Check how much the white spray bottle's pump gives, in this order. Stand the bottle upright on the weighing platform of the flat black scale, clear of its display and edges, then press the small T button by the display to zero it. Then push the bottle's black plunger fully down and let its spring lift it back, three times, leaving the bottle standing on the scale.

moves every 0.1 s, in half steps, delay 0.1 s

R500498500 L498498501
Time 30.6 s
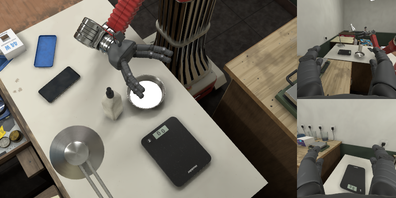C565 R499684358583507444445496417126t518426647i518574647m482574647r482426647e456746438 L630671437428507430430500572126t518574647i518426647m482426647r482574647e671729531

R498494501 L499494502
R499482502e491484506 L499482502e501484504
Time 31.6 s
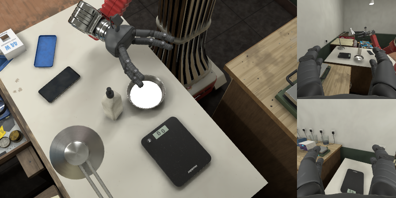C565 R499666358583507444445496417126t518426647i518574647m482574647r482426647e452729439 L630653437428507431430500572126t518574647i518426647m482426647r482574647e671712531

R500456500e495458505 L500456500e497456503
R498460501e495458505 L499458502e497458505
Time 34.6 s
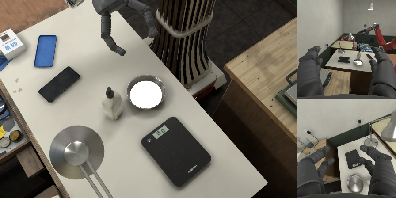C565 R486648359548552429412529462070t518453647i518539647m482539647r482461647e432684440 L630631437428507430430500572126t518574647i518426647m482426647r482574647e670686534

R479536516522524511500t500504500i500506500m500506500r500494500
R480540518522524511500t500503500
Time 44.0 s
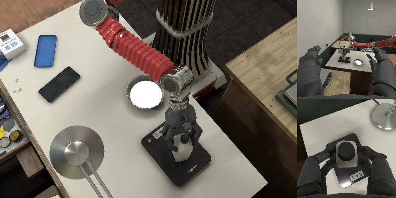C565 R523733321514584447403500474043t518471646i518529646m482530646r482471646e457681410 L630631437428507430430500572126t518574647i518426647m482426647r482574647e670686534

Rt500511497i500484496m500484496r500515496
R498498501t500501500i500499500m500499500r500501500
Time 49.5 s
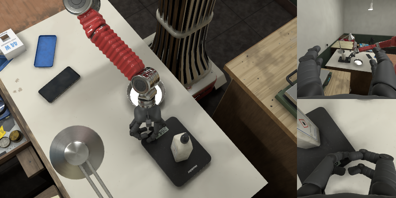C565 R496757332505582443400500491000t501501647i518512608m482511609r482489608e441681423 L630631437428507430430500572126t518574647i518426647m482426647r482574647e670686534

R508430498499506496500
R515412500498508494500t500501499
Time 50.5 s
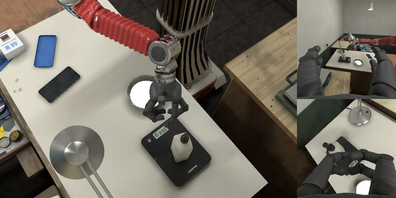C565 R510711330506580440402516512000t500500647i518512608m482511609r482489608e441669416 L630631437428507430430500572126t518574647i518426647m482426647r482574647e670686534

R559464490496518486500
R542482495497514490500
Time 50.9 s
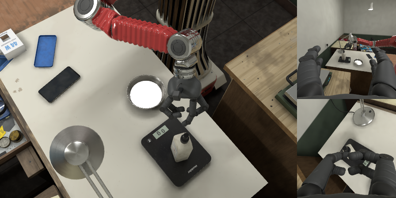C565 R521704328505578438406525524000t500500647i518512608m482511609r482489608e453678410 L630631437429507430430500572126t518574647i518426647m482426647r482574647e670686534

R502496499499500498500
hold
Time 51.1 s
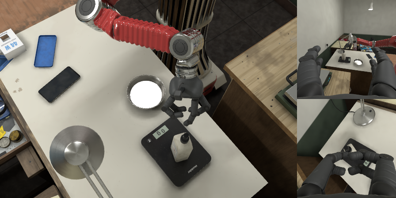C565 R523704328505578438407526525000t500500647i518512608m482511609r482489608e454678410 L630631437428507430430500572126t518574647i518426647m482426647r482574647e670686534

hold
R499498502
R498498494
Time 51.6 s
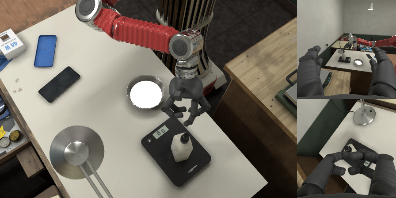C565 R522704327506578438407526525000t500500647i518512608m482511609r482489608e454678410 L630631437428507430430500572126t518574647i518426647m482426647r482574647e670686534

R503506472
R501510481
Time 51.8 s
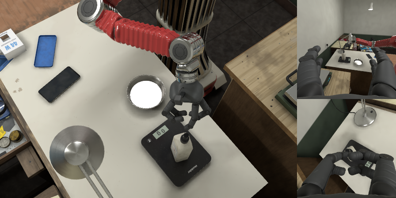C565 R523704324506578438407526524000t500500647i518512608m482511609r482489608e456679409 L630631437428507430430500572126t518574647i518426647m482426647r482574647e670686534

R500514492
R499518498
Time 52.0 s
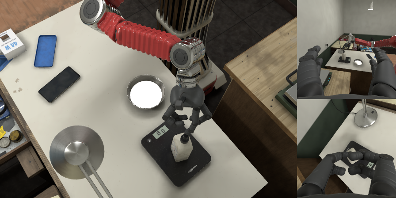C565 R523705322506578438407526525000t500500647i518512608m482511609r482489608e458679408 L630631437428507430430500572126t518574647i518426647m482426647r482574647e670686534

R500522500
R500524500
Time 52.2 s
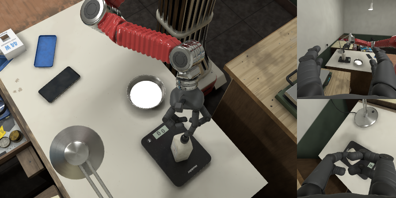C565 R523708321506578438407526525000t500500647i518512608m482511609r482489608e458680408 L630631437428507430430500572126t518574647i518426647m482426647r482574647e670686534

R499528502
R497526503
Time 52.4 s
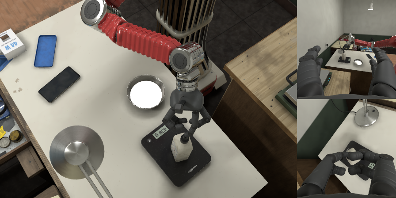C565 R523710321506578437407527524000t501501646i518512608m482511609r482489608e458681409 L630630437428507430430500572126t518574647i518426647m482426647r482574647e670686534

R496524501t499499501
hold
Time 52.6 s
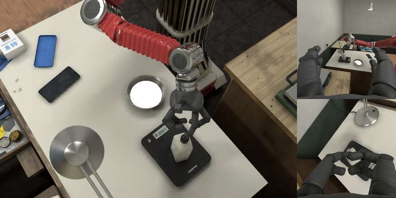C565 R523710321506577437407527524000t502500646i518512608m482511609r482489608e458681409 L630630438428507430430500572126t518574647i518426647m482426647r482574647e670686534

Rt498500501
R498524501
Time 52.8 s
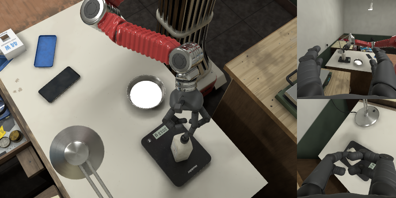C565 R523710321507577436407528524000t501500647i518512608m482511609r482489608e457681409 L630630438428507430430500572126t518574647i518426647m482426647r482574647e670686534

R498516501t498499500
R498504501t498499500
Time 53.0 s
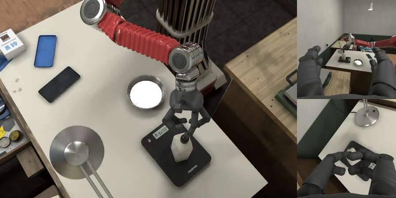C565 R523710321507577436407528524000t501501647i518512608m482511609r482489608e457681409 L630630438428507430430500572126t518574647i518426647m482426647r482574647e670686534

R498492499t497499500
R498480501
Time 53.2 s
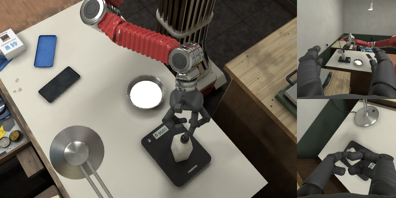C565 R523710321506577437407527524000t501500647i518512608m482511609r482489608e458681409 L630631437428507430430500572126t518574647i518426647m482426647r482574647e670686534

R499480502t498501499
R500484500t501502499
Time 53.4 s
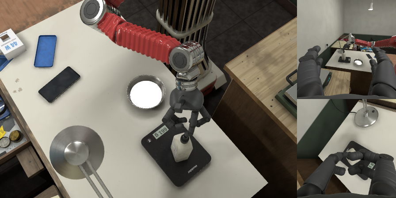C565 R523708321506578438407526524000t499499647i518512608m482511609r482489608e458680408 L630631437428507430430500572126t518574647i518426647m482426647r482574647e670686534

R500500500t501501499
R501518502t501500500
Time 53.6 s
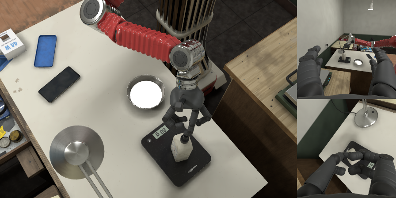C565 R523706321506578438407526524000t499502646i518512608m482511609r482489608e458679408 L630631437428507430430500572126t518574647i518426647m482426647r482574647e670686534

R499528502t501497501
R498528501t501498501
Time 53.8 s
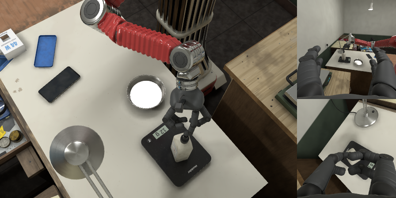C565 R523708321506578438407526525000t500503646i518512608m482511609r482489608e458680408 L630631437428507430430500572126t518574647i518426647m482426647r482574647e670686534

R498530501t500497502
R498524501t500497502
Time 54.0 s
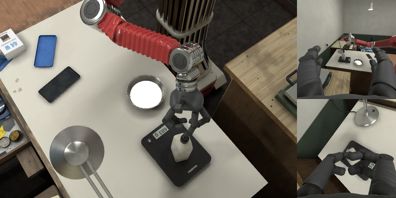C565 R523710321506578437407527524000t500502645i518512608m482511609r482489608e458680409 L630630437428507430430500572126t518574647i518426647m482426647r482574647e670686534

R498516499t499496502
R498504499t499495502
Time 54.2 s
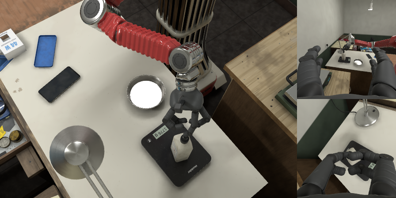C565 R523710321506577437407527524000t501503645i518512608m482511609r482489608e457680409 L630630438428507430430500572126t518574647i518426647m482426647r482574647e670686534

R498490499e508502498
R499480498t499495502
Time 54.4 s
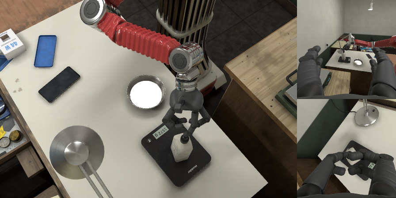C565 R523710321506578437407527524000t501502646i518512608m482511609r482489608e457680409 L630631437428507430430500572126t518574647i518426647m482426647r482574647e670686534

R500480500
R498484501t500501500
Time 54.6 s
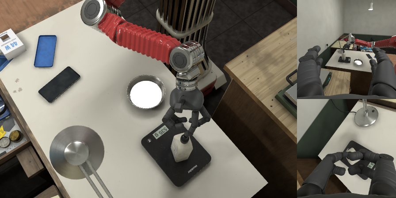C565 R523708321506578438407526524000t500499647i518512608m482511609r482489608e458680409 L630631437428507430430500572126t518574647i518426647m482426647r482574647e670686534

R499498502
R499518502
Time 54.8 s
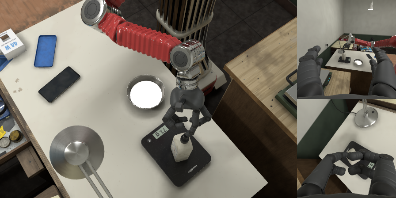C565 R523706321506578438407526524000t500498648i518512608m482511609r482489608e458680408 L630631437428507430430500572126t518574647i518426647m482426647r482574647e670686534

R501530502
R500530500
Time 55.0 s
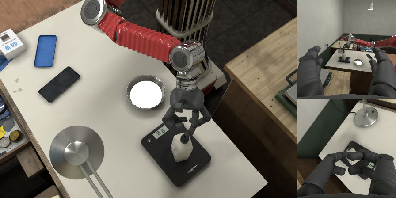C565 R523708321506578438407526525000t500499647i518512608m482511609r482489608e458680409 L630631437428507430430500572126t518574647i518426647m482426647r482574647e670686534

R498530501
hold
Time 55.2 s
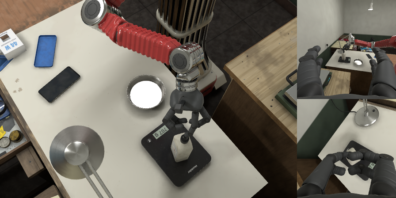C565 R523710321506577437407527524000t501500647i518512608m482511609r482489608e458681409 L630630437428507430430500572126t518574647i518426647m482426647r482574647e670686534

R498518501t499500500
R498504499
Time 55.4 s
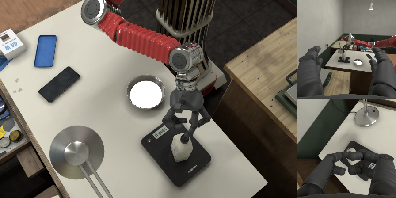C565 R523710321506577437407528524000t501500647i518512608m482511609r482489608e458681409 L630630438428507430430500572126t518574647i518426647m482426647r482574647e670686534

R498490499
R498478501
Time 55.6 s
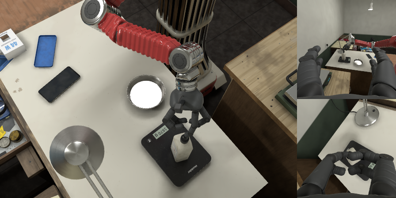C565 R523710321506577437407527524000t501500647i518512608m482511609r482489608e458681409 L630631437428507430430500572126t518574647i518426647m482426647r482574647e670686534

R498480501t499500500
R498482501
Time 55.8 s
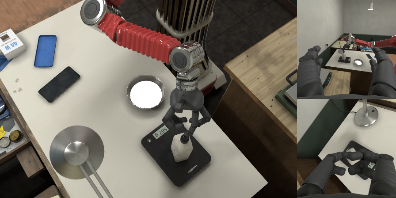C565 R523708321506578438407526525000t500500647i518512608m482511609r482489608e458680409 L630631437428507430430500572126t518574647i518426647m482426647r482574647e670686534

hold
hold
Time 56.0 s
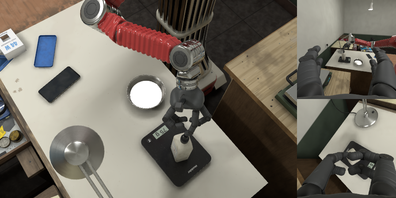C565 R523706321506578438407526524000t500500647i518512608m482511609r482489608e458679408 L630631437428507430430500572126t518574647i518426647m482426647r482574647e670686534

Rt501500500
R501486502
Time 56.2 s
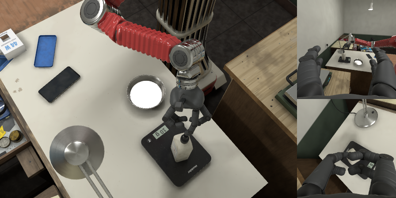C565 R523706321506578438407526524000t500500647i518512608m482511609r482489608e458679408 L630631437428507430430500572126t518574647i518426647m482426647r482574647e670686534

R499466504
R498450517
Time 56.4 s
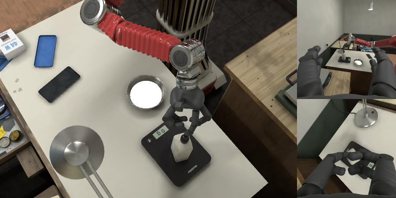C565 R523706321506578438407526525000t500500647i518512608m482511609r482489608e458679408 L630631437428507430430500572126t518574647i518426647m482426647r482574647e670686534

R496446540
R494448562
